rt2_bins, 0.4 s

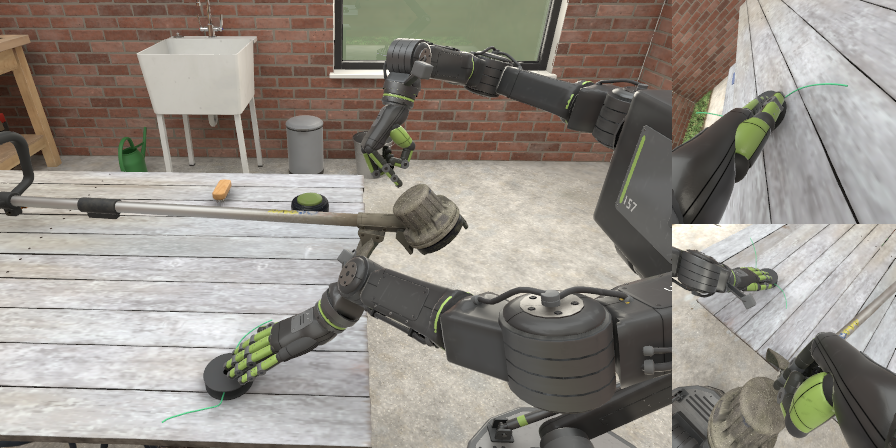R 451 -183 244, -40 24 -88, 90 29 -33, 0, tips 21 44 81, 18 48 125, 6 44 74, -10 40 66, -22 39 60. L 630 66 12, 5 1 -100, -100 -9 -5, 30, tips 55 -104 74, 27 -143 97, 4 -154 102, -18 -145 97, -40 -124 84. Camera 538 591 620, 3 -85 -52, -100 -4 0

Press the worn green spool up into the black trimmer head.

0 128 128 128 128 128 128 255 128 128 128 128 128 128 128 128 128 128 128 128 128 128 128 130 130 128 127 128 122 175 128 128 128 128 128 128 128 128 128 128 128 128 128 128 128
